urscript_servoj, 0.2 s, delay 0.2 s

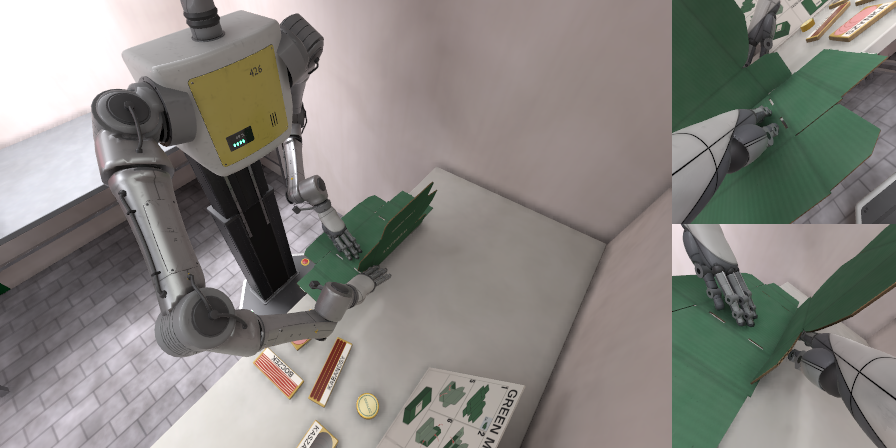R joints 55 32 -108 78 -42 10 96, 454 11 823, -2 9 -100, 3 100 9, 43, tips 30 102 105, 29 155 104, 5 166 110, -19 156 105. L joints -35 19 -46 109 -41 -43 52, 235 128 788, 1 0 -100, -99 11 -1, 39, tips 30 -105 101, 29 -155 104, 5 -165 111, -19 -157 105. Torso joints 919. Base. Camera 725 -343 1723, -45 45 -77, 75 66 -5
servoj([0.9587, 0.5535, -1.8815, 1.3656, -0.7314, 0.1816, 1.6735]) # right
rq_move(150) # right
set_thumb([0.030, 0.102, 0.105]) # right
set_index([0.029, 0.155, 0.104]) # right
set_middle([0.005, 0.166, 0.110]) # right
set_ring([-0.019, 0.156, 0.105]) # right
servoj([-0.6047, 0.3291, -0.8030, 1.9042, -0.7118, -0.7568, 0.9058]) # left
rq_move(158) # left
set_thumb([0.030, -0.105, 0.101]) # left
set_index([0.029, -0.155, 0.104]) # left
set_middle([0.005, -0.165, 0.111]) # left
set_ring([-0.019, -0.157, 0.105]) # left
set_torso([0.919])
set_base([0.000, 0.000, 0.0000])

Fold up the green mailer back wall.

servoj([0.9275, 0.5329, -1.8376, 1.2863, -0.7147, 0.1982, 1.6339]) # right
rq_move(161) # right
set_thumb([0.031, 0.107, 0.098]) # right
set_index([0.029, 0.155, 0.105]) # right
set_middle([0.005, 0.165, 0.110]) # right
servoj([-0.5467, 0.3450, -0.8270, 1.9164, -0.5625, -0.8729, 0.8397]) # left
rq_move(195) # left
set_middle([0.009, -0.143, 0.129]) # left
set_ring([-0.019, -0.156, 0.106]) # left
set_torso([0.918])
set_base([0.000, 0.000, 0.0006])
